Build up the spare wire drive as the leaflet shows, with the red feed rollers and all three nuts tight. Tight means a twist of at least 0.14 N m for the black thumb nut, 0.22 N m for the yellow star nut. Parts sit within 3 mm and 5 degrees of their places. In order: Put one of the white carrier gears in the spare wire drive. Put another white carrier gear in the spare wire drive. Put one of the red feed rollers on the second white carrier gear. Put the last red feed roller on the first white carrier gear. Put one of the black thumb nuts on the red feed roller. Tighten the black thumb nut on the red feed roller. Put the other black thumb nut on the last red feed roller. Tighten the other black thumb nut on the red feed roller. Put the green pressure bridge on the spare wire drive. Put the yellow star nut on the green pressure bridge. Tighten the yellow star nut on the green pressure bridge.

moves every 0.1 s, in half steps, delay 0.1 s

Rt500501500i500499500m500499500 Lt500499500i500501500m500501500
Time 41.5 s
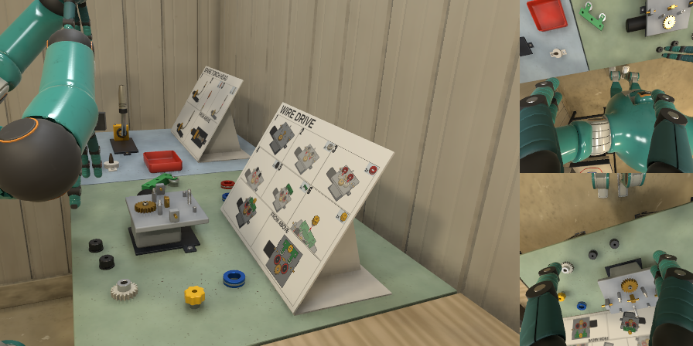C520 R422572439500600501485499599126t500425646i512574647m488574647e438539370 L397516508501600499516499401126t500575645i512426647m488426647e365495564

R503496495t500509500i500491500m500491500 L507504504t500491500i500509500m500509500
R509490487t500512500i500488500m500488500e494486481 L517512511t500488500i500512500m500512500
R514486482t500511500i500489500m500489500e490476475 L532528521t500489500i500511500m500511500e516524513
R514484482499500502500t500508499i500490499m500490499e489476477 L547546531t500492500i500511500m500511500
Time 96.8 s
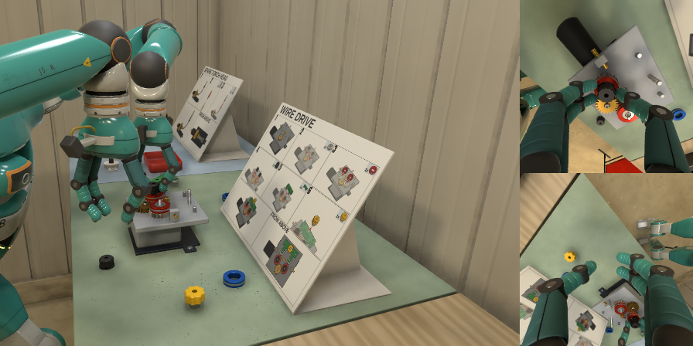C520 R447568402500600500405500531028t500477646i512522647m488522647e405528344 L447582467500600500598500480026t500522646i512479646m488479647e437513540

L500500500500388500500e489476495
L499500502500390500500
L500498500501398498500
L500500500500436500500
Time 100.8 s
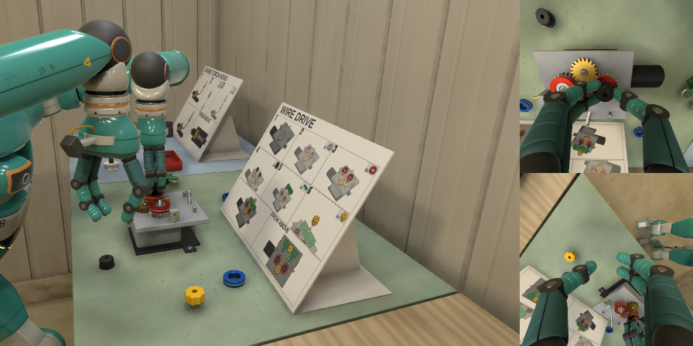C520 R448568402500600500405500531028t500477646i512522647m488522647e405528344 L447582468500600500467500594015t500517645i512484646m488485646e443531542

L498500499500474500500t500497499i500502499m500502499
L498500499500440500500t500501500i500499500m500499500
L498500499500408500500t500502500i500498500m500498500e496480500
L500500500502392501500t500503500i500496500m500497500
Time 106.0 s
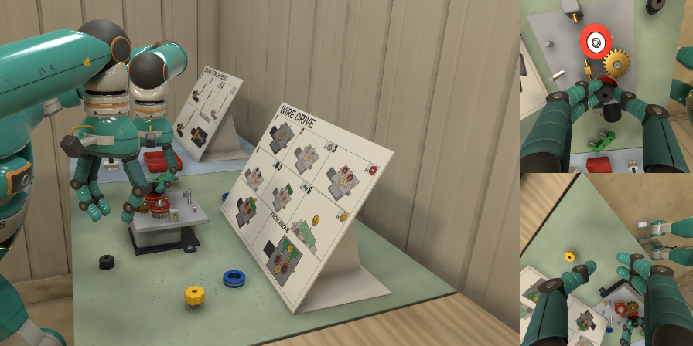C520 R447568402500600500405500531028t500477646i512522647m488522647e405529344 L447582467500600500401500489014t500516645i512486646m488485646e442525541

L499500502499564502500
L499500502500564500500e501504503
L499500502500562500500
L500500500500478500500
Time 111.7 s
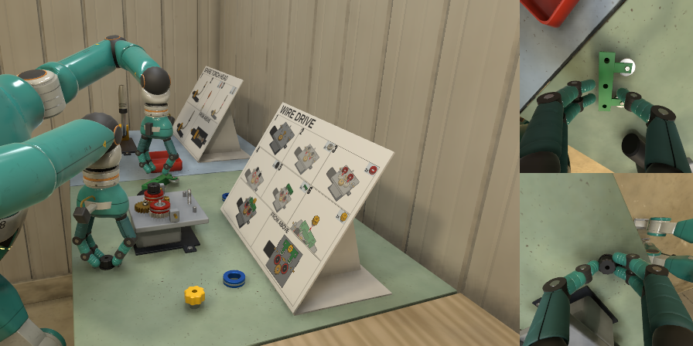C520 R434604430500600500401500510018t500482646i512516647m488517648e419547357 L434596532499600500593501463030t500524645i512477646m488477647e393526592

Rt500506498i500496498m500495498
Rt500511497i500495498m500492498
Rt500511496i500494498m500492497
R500498500
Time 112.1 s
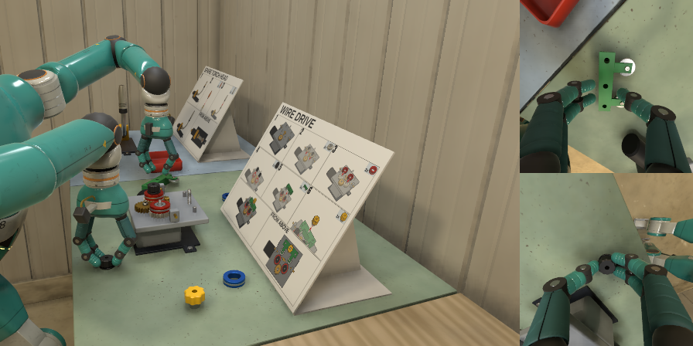C520 R434604430500600500401500510016t500482646i512515647m488517647e419547357 L434596532499600500593501463030t500524645i512477646m488477647e393526592

R500492500i500493498m500491497
R502480501500496500500t500509497
R502466501500488500500
R507444504500468500500
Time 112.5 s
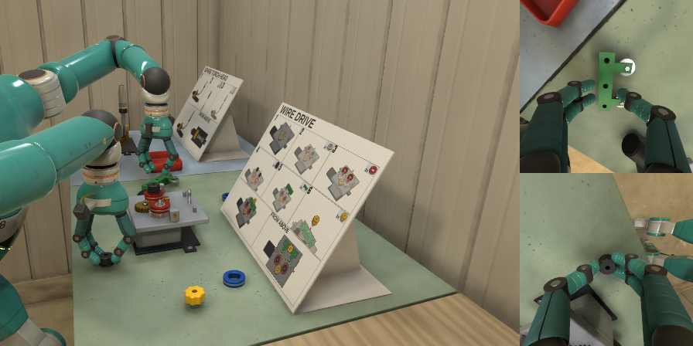C520 R434602430500600500400500509016t500483646i512515647m488517647e419546357 L434596532499600500593501463030t500524645i512477646m488477647e393526592

R512426511502450501500
R522422523502442501500
R532426534500440500500e519464541
R542438546500438500500e525470556
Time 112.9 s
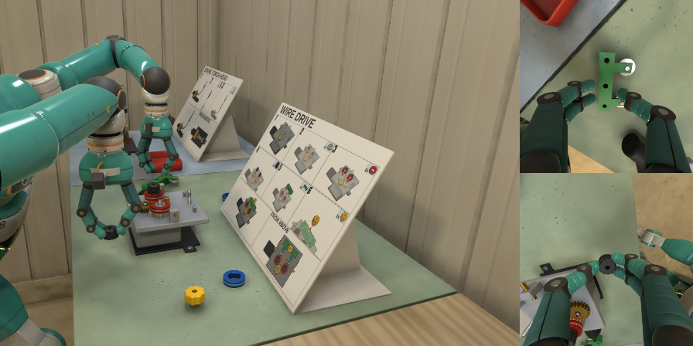C520 R437588433500600500403500476016t500483646i512515647m488516647e421539360 L434596532499600500593501463030t500524645i512477646m488477647e393526592

R549452554500438500500t500511496i500492497m500491497e528482564
R555470560500438500500e527488570
R557482560501440498500
R544498550501452498500
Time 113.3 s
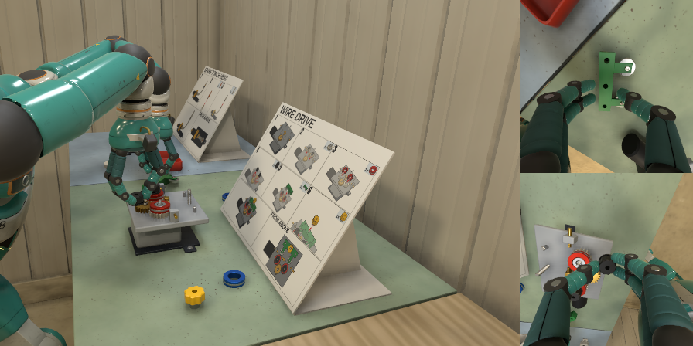C520 R447577444499600500425499434015t500483646i512515647m488516647e427534374 L434596532499600500593501463030t500524645i512477646m488477647e393526592

R530508533500468500500
R515506514501484498500
hold
R500502500
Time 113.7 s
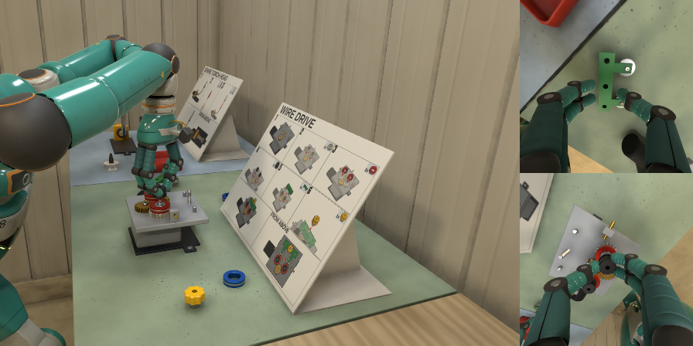C520 R454577452499600500444500417015t500483646i512515647m488516647e430535383 L434596532499600500593501463030t500524645i512477646m488477647e393526592

hold
R500500500
hold
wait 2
R500502500
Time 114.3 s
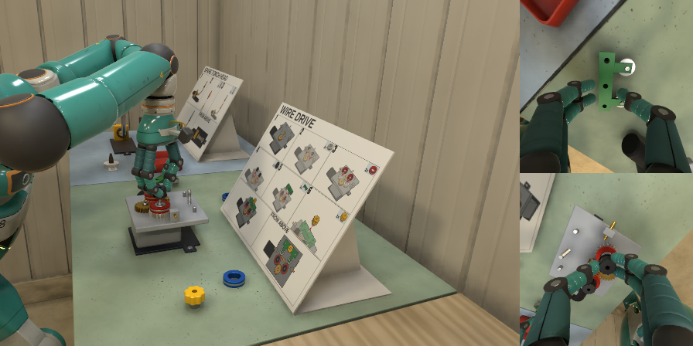C520 R454577452500600500444500417015t500483646i512515647m488516647e430535383 L434596532499600500593501463030t500524645i512477646m488477647e393526592

R499506502
R499510502
R499510502
R500510500
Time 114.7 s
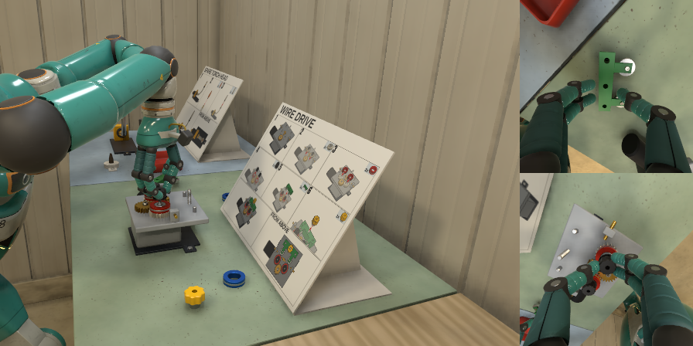C520 R454578452500600500444500417015t500483646i512515647m488516647e430536383 L434596532499600500593501463030t500524645i512477646m488477647e393526592

R500510500
R500510500
R500510500
R500508500
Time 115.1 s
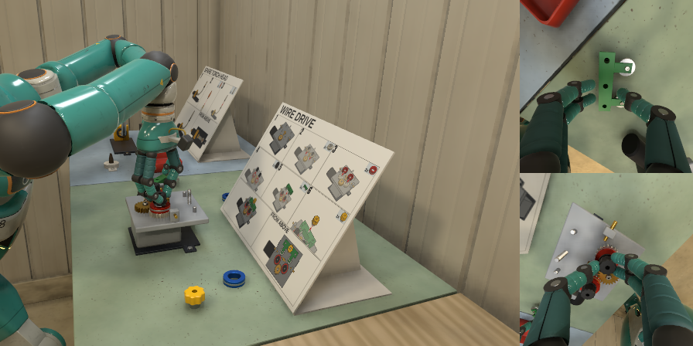C520 R454580452500600500444500417015t500483646i512515647m488516647e430537383 L434596532499600500593501463030t500524645i512477646m488477647e393526592

hold
R500500500
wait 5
R500500500500522500500t500512496i500492497m500490497
R500500500500550500500t500511496m500491497
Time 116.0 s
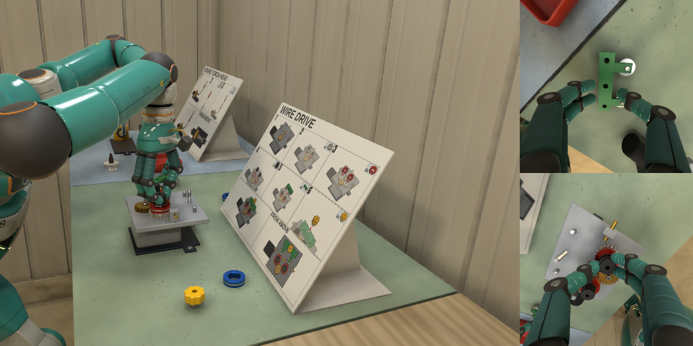C520 R454581452500600500444500417015t500483646i512515647m488516647e430537383 L434596532499600500593501463030t500524645i512477646m488477647e393526592

R500500500500578500500t500509497i500494498m500492498
R500500500498600499500
R500502500498608499500e498488499
R500502500500610500500t500510496i500493497m500491497
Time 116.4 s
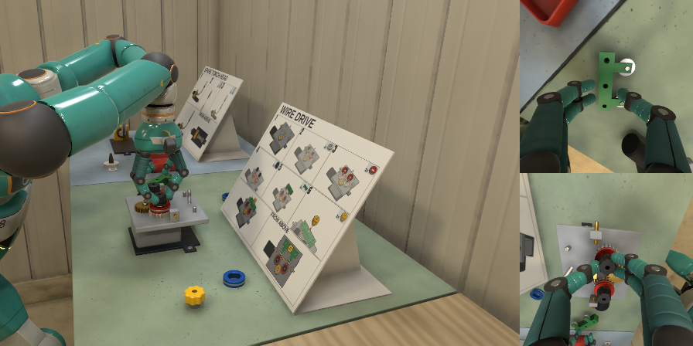C520 R454581452500600500409500459015t500483646i512515647m488516647e430537383 L434596532499600500593501463030t500524645i512477646m488477647e393526592

R500500500500610500500t500511496i500492497
R500502500500610500500t500510496i500493497m500492497e498490499
R500502500498610499500t500511496i500492498m500491497
R500500500498610499500t500512495i500491497m500490497
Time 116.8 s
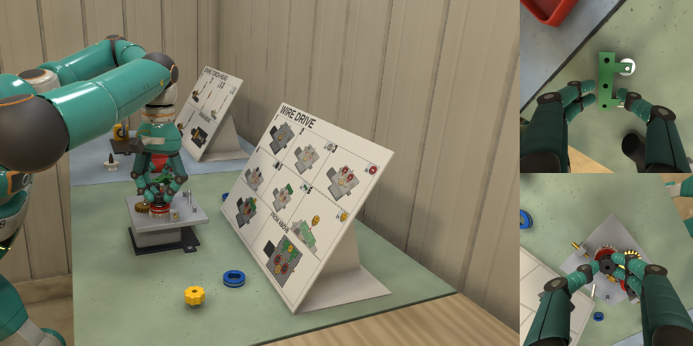C520 R454581451499600500408499540015t500483646i512515646m488516647e429534382 L434596532499600500593501463030t500524645i512477646m488477647e393526592

R500500500500610500500t500513495e498488499
R500502500501610498500
R502502501498612499500e497486501
R502502501498610499500
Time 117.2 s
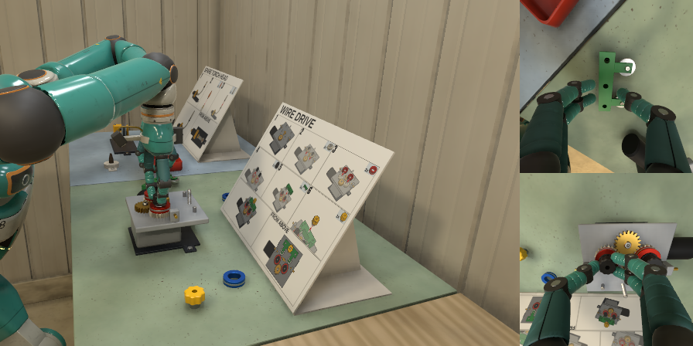C520 R454581451500600501468499595015t500483646i512515647m488516647e429532382 L434596532499600500593501463030t500524645i512477646m488477647e393526592

R502502501498610499500
R502502501500610500500e496486498
R502502501500610500500
R502502501498612499500
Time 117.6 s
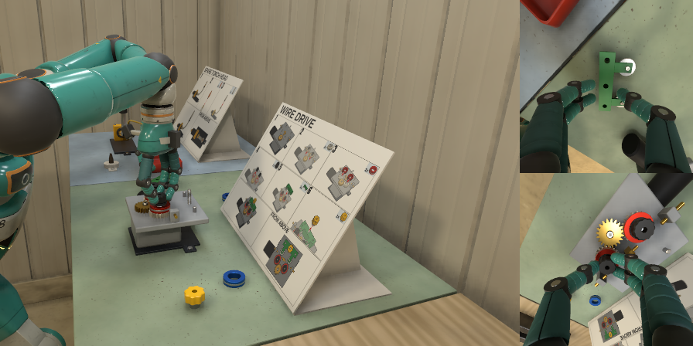C520 R454581452499600500550500587015t500483646i512514646m488515647e428529382 L434596532499600500593501463030t500524645i512477646m488477647e393526592

R503502499498612499500e496482500
R503502499498610499500
R503502499498610499500
R503502499498610499500
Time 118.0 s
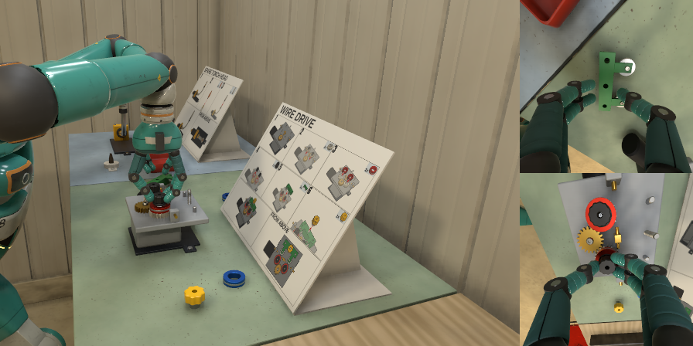C520 R454581452499600500598501521015t500483646i512514646m488515647e427525382 L434596532499600500593501463030t500524645i512477646m488477647e393525592

R503502499499610497500e495482502
R503502499498612499500
R504502497498612499500
R502502496498610499500e493478501
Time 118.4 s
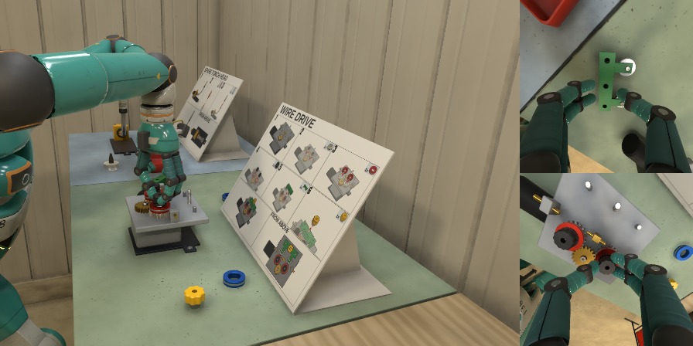C520 R454581452500600500581500441015t500483646i512514646m488515647e427522383 L434596532499600500593501463030t500524645i512477646m488477647e393526592

R502502496500610500500
R502502496498602499500
R501502498498564499500
hold
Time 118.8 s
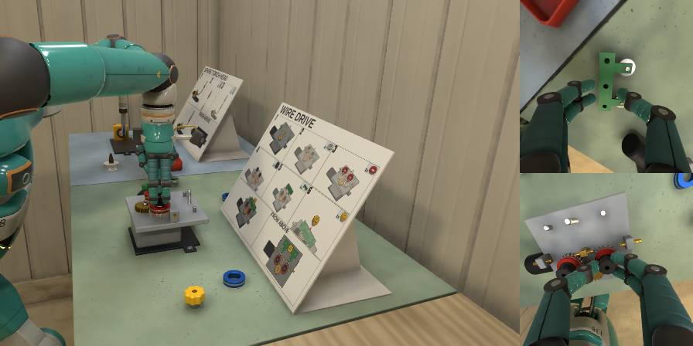C520 R454581452499600500512500401015t500483646i512514646m488515647e425518383 L434596532499600500593501463030t500524645i512477646m488477647e393525592

R501502498500504500500
hold
hold
R501502498500490500500t500510496i500494498m500493497
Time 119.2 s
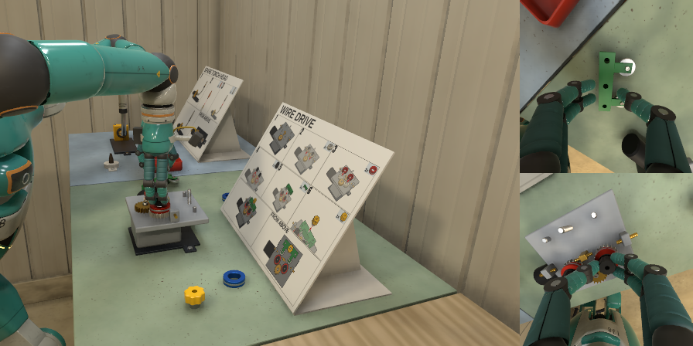C520 R454581452500600500502500400015t500483646i512514646m488515647e425518383 L434596532499600500593501463030t500524645i512477646m488477647e393525592

R501502498500474500500t500503499i500498499m500497499
R501502498500440500500t500499500i500501500m500501500e503508499
R501502498500406500500t500498500i500502500m500502500
R501502498502390501500t500498500i500504500m500504500
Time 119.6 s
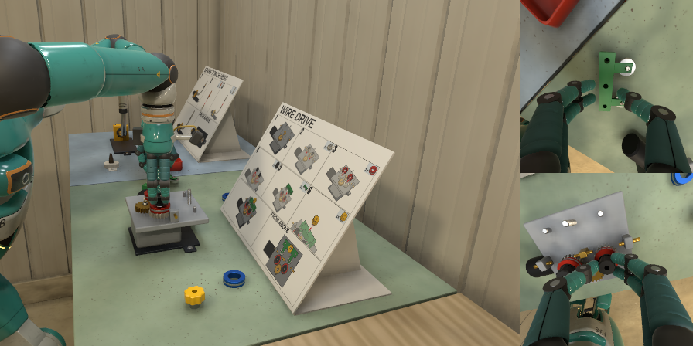C520 R454581452500600500525500403017t500481646i512515646m488516647e426519383 L434596532499600500593501463030t500524645i512477646m488477647e393525592

R501502498502386501500t500497500i500505500m500505500e505516498
R498500499500388500500t500497499i500505500m500505500
R497498501500388500500m500503500
R500502500501388503500t500500499
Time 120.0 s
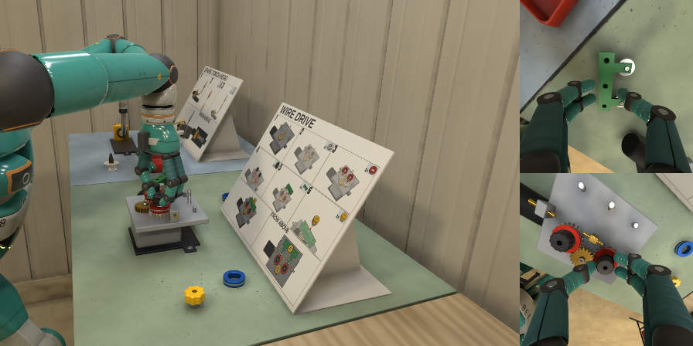C520 R454581452500600500589500454025t500477646i512519646m488520647e427522382 L434596532499600500593501463030t500524645i512477646m488477647e393525592

R502500501501388503500t500501500e504516497
R502500501502388501500
R500500500500390500500m500499499
R500500500500390500500e503512499
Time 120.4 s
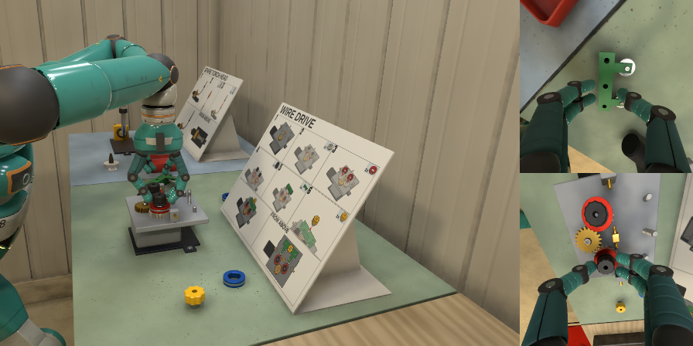C520 R454581452499600500593500537027t500477645i512521647m488522647e428527382 L434596532499600500593501463030t500524645i512477646m488477647e393526592

R500500500502388501500
R500498500502388501500
R500500500502388501500e502508501
R500500500500388500500
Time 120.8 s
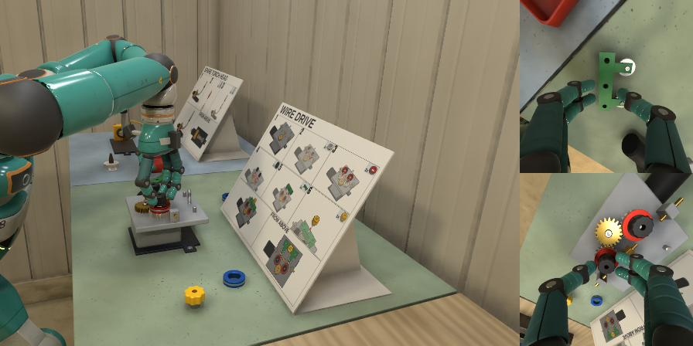C520 R454581452500600500534500594026t500478645i512521647m488521646e429530382 L434596532499600500593501463030t500524645i512477646m488477647e393526592

R502502501500390500500
R500502500499390502500
R500500500502388501500e502506501
R502500501502388501500
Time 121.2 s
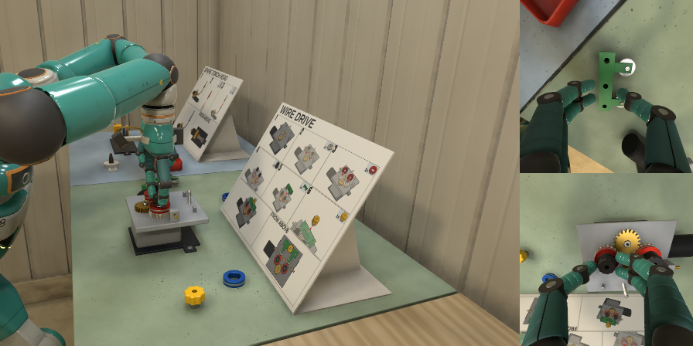C520 R454581452500600500452500588026t500478645i512521647m488521646e429533382 L434596532499600500593501463030t500524645i512477646m488477647e393525592

R502498501500388500500
R499500502500388500500
R499500502500388500500
R500500500502388501500e502508501
